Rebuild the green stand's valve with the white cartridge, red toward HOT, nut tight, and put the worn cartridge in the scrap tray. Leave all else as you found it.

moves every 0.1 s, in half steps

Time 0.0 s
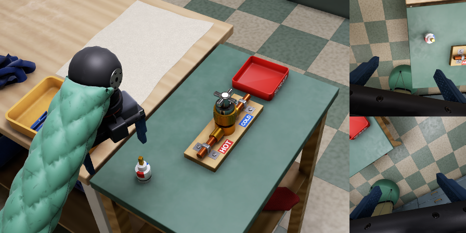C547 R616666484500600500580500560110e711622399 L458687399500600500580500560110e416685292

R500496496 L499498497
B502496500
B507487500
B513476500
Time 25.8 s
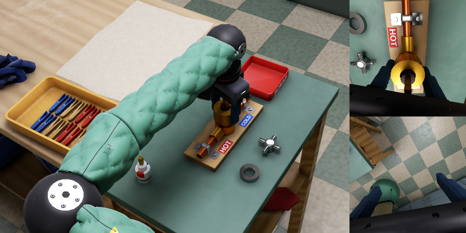C547 R633665522500600500580500560110e729621438 L515720452500600500436500577054e448653344

hold
hold
L497496496
L499500497500504500500
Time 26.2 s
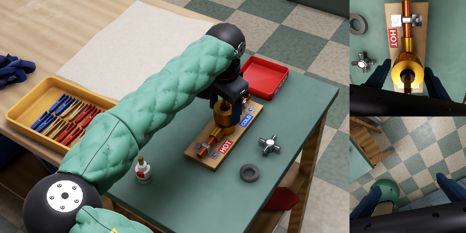C547 R633665522500600500580500560110e729621438 L515719452500600500436500577065e448653344

L499500497500530500500
L499498497500560500500
L499496497500586500500e500526513
L499496497500602500500
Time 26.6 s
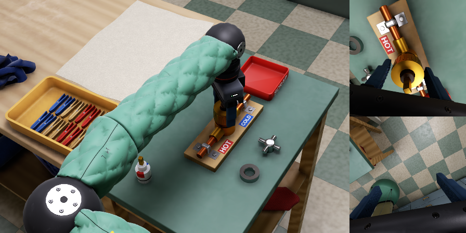C547 R633665522500600500580500560110e729622438 L515719452500600500478500598065e447656344

L499498497500610500500e499532515
L501500498500610500500
L501498498500610500500e500528513
L500498496500612500500
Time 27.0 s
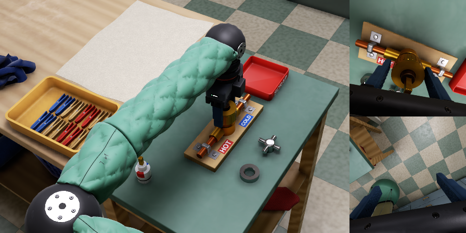C547 R633665522500600500580500560110e729622438 L515719452500600500555500584065e446661345

L499496497500610500500
L499498497500610500500e502528514
L501498498500612500500
L501498498500610500500
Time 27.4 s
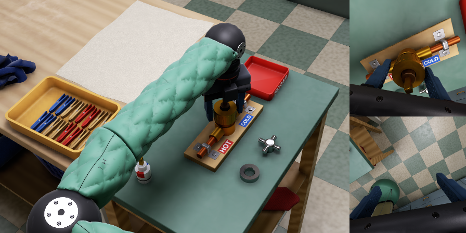C547 R633665522500600500580500560110e729622438 L515719452500600500598500519065e445666346

L502500496500610500500e503528515
L499498497500612500500
L499496497500612500500e502520510
L499498497500610500500
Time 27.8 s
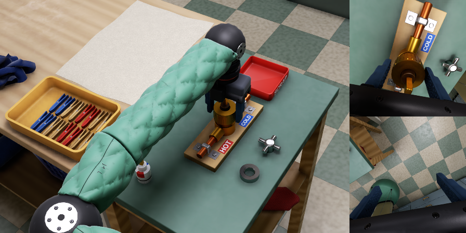C547 R633665522500600500580500560110e729621438 L515719452500600500581500441065e445670346

L499498497500608500500e502524510
L500498496500608500500
L499496497500610500500e503520511
L501498498500612500500
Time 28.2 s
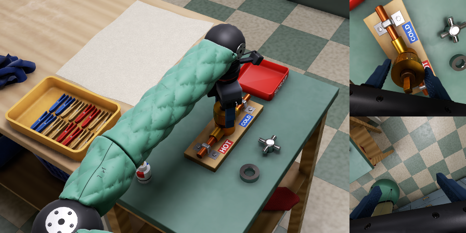C547 R633665522500600500580500560110e729622438 L515719452500600500515500401065e444674347

L501498498500610500500e503520511
L500498496500610500500
L499498497500598500500e503518508
L499498497500584500500
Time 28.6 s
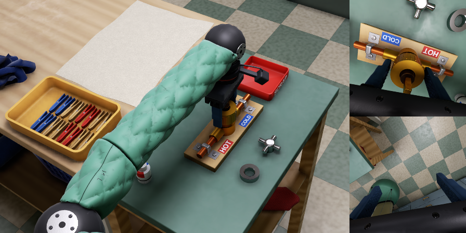C547 R633665522500600500580500560110e729621438 L515720452500600500444500417065e444677347

L499496497500550500500
L499496497501520498500
hold
hold
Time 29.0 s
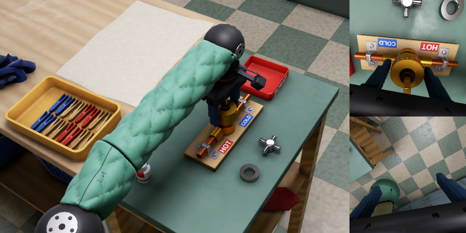C547 R633665522500600500580500560110e729622438 L515719452501600500432500427065e444678347

L502498496500500500460
L502498496500500500460
L499498497500500500460
L499496497500498500490
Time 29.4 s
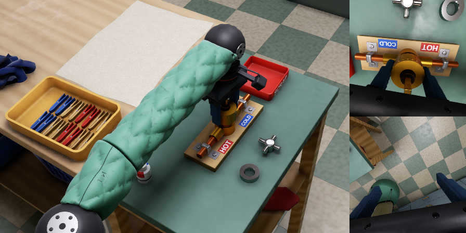C547 R633665522500600500580500560110e729622438 L515719452501600500432500427054e444678347

L497496496500496500490
L499496497500472500490e505496507
L497496496499440502500
L497496496499412502500
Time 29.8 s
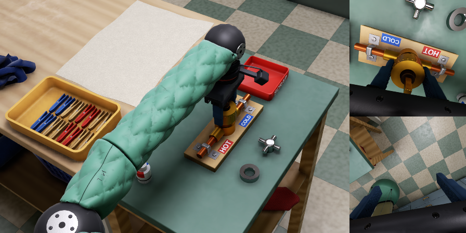C547 R633665522500600500580500560110e729621438 L515719452501600500455500411054e444677347

L497496496499396502500e504490505
L497496496499390502500
L497496496499388502500e506484505
L497494496499388502500
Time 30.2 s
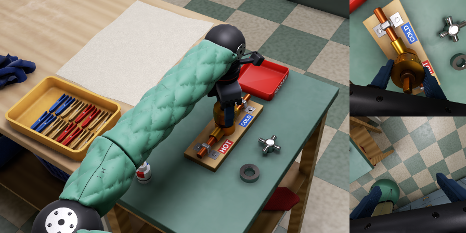C547 R633665522500600500580500560110e729621438 L515719452500600500531500405054e444674347

L497494496499388502500
L497494496499388502500e509484509
L497494496500386500500
L497494496500388500500e508482506
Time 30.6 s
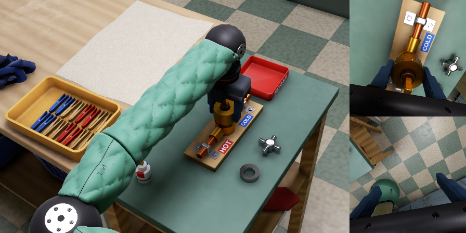C547 R633665522500600500580500560110e729621438 L515719452500600501590500456054e445671346

L497494496500388500500
L497494496498386499500e511482510
L497492496498388499500
L497492496500390500500
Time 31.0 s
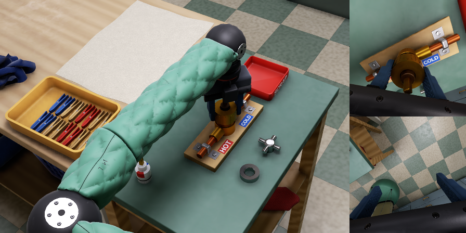C547 R633665522500600500580500560110e729621438 L515719452500600500594500535054e445666346

L497492496500388500500e510482507
L497492496500388500500e510480507
L497492496500390500500e510480507
L497492496500388500500e511478508
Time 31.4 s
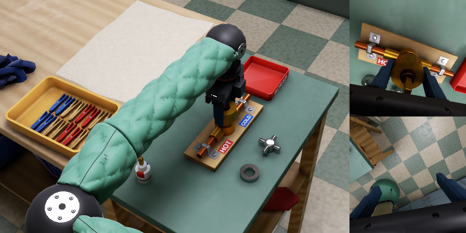C547 R633665522500600500580500560110e729621438 L515719452500600500540500592054e446662345

L497492496500388500500e511478506
L497492496500388500500e511478506
L497490496500388500500e511478506
L497490496500400500500e511480508
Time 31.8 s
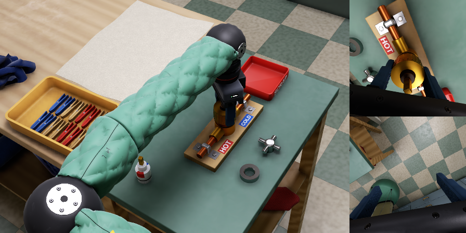C547 R633665522500600500580500560110e729621438 L515719452500600500463500593054e447656344

L497490496500416500500e510486507
L497490496500448500500e509492509
hold
L497490496500496500500
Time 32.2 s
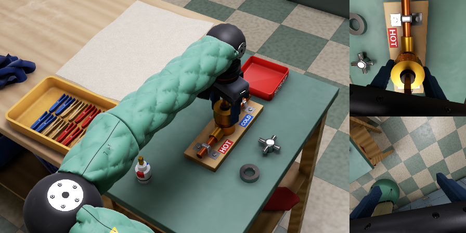C547 R633665522500600500580500560110e729621438 L515719452500600500436500577054e448653344

hold
L497490496500500500510
hold
hold
hold
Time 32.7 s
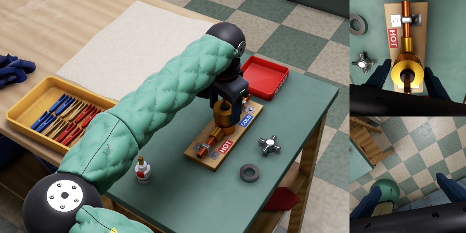C547 R633665522500600500580500560110e729621438 L515718452500600500436500577064e448653344

L501500498500504500500
L501500498500528500500
L499498497500558500500
L499496497500586500500e498528512
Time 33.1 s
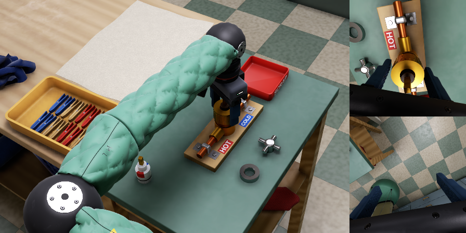C547 R633665522500600500580500560110e729621438 L515719452500600500453500588064e448655344

L499496497500602500500
L499498497500608500500e498532512
L499498497500610500500
L499498497500612500500e500530513
